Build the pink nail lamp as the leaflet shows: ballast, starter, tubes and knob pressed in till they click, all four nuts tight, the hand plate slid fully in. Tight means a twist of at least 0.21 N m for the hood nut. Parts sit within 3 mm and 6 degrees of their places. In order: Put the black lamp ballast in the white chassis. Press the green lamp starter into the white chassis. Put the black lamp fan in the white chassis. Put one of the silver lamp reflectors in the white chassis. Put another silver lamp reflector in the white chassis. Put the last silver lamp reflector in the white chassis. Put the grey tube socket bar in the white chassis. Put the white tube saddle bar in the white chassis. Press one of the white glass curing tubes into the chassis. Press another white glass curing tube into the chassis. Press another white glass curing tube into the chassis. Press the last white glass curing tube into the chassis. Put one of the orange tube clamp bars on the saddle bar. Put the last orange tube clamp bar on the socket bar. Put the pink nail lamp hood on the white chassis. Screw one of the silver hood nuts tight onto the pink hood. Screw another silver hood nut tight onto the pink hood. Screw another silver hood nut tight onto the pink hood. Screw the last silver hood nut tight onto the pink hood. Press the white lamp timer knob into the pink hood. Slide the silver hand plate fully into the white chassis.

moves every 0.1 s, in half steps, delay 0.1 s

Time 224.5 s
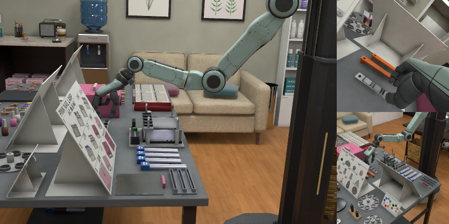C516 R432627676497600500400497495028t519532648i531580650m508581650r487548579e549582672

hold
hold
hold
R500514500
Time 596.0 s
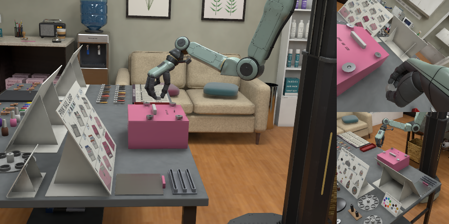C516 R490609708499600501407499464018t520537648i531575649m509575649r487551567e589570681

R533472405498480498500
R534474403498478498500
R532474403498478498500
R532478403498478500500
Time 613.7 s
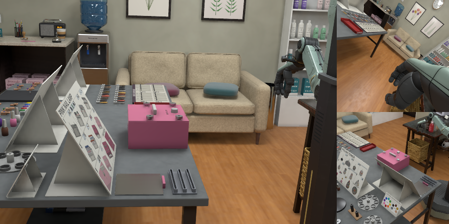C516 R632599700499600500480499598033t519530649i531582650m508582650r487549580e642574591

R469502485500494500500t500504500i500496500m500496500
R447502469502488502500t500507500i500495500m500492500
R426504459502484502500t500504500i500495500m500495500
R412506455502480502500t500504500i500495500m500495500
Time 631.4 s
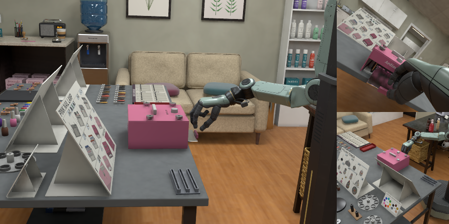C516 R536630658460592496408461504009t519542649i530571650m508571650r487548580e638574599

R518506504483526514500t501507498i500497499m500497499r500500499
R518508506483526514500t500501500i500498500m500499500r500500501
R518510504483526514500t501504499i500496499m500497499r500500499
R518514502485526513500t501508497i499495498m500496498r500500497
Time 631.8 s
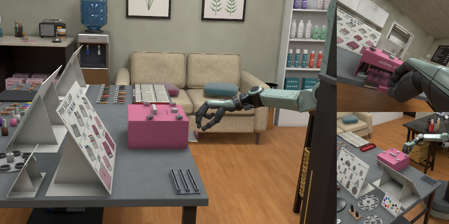C516 R539631659449586492416453528003t520546648i531568650m508568650r487548580e642574593

R518518502485524511500t500498500i501500500m500500501r500500501
R514522503487520511500i501502501m500501501r500500501
R510528503491516509500t499494502m500502501r500500502
R506528501493510505500
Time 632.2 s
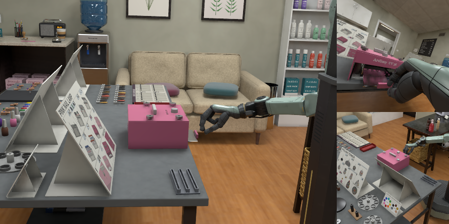C516 R542635660440580492427450547002t520546648i531567650m508567650r487548579e645574589

R504522500
R496514500500502500500
R486506497
R474500497
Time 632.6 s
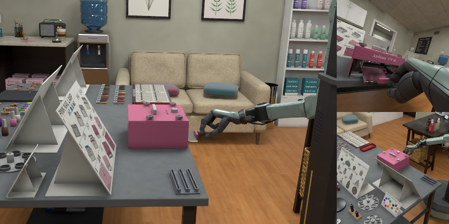C516 R542639660439579493430450551004t519544649i531568650m508568650r487548580e645574589

R466500497
R460500494
R456498494
R458498496
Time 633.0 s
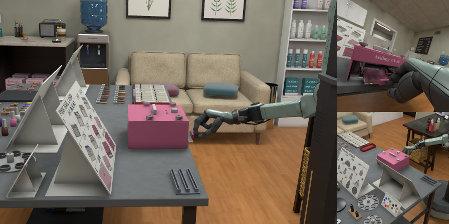C516 R534639659439579493430450551004t519544649i531567650m508568650r487548580e643574592

R462500494
R470500497
R478500498
R484498498
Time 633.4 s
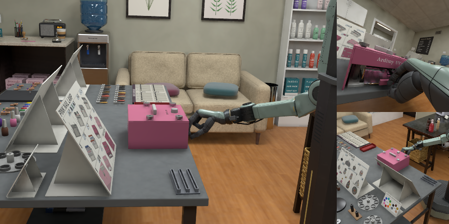C516 R526639658439579493430450551004t519544649i531567650m508568650r487548580e639574596

R488498499
R492500499
hold
hold
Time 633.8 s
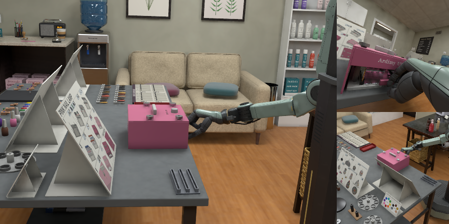C516 R524639658439579493430450551004t519544649i531567650m508568650r487548580e638574597

Ri499500500
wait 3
R512500501i501500500
R528496503t500498500i501503500m500502500
R540484506t500495500i500506500m500506500
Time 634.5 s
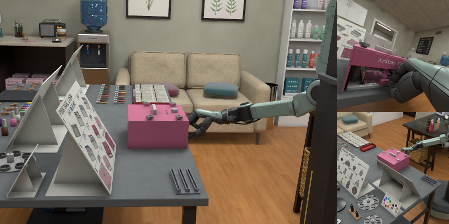C516 R525639658439579493430450551004t519544649i530567650m508568650r487548580e638574596

R542466504t500491500i500509500m500509500
R536446503t500490500i500510500m500511500
R528434503t500489500i500511500m500511500
R520438502t500491500i500509500m500509500
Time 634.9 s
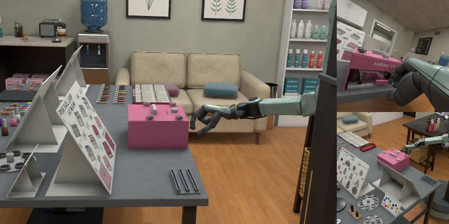C516 R533632659439579493430450551021t519536649i531576650m508577649r487548580e644574590

R516448504
R510466501
R504480500
R502490502
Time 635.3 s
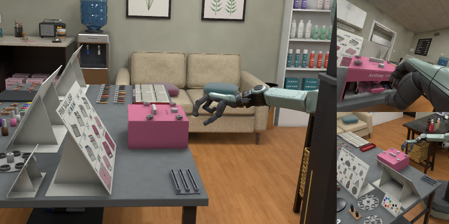C516 R537620659439579493430450551039t519527649i531585650m508586650r487548580e647574586

hold
hold
hold
hold
R504490500t500496500i500504500m500503500
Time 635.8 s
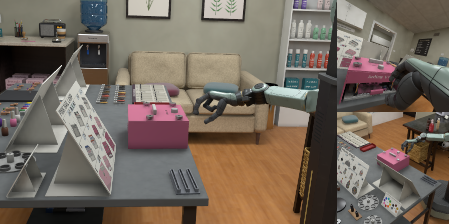C516 R538619659439579493430450551039t519527649i531585650m508586650r487548580e648574586

R510478501t500493500i500507500m500507500
R520458500t500490500i500510500m500510500
R530442501t501489500i500510500m500511500
R532438503t501489500i500511500m500511500
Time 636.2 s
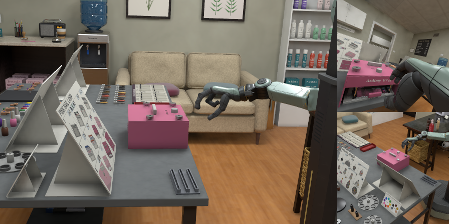C516 R541612659439579493430450551056t519519649i531594650m508594650r487548580e649574584

R530440503t500492500
R526450503
R520460502t500498500
R512474501
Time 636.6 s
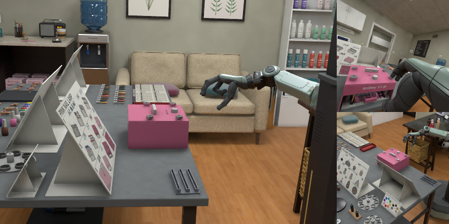C516 R547600660439579493430450551074t519510649i531603650m508603650r487548580e650573580

R506484501
R502492500
hold
hold
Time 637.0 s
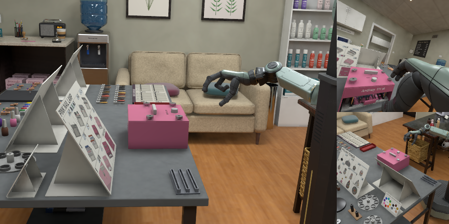C516 R549596660439579493430450551075t519509649i531603650m508603650r487548580e650573579

hold
hold
hold
hold
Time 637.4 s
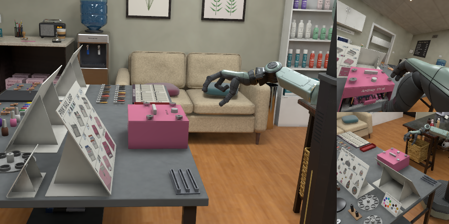C516 R549596660439579493430450551075t519509649i531603650m508603650r487548580e650573579

hold
hold
hold
hold
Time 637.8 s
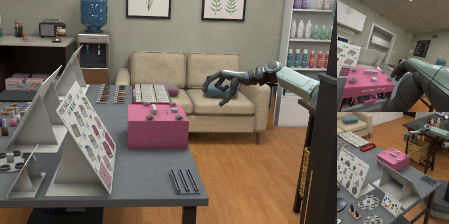C516 R549596660439579493430450551075t519509649i531603650m508603650r487548580e650573579

done
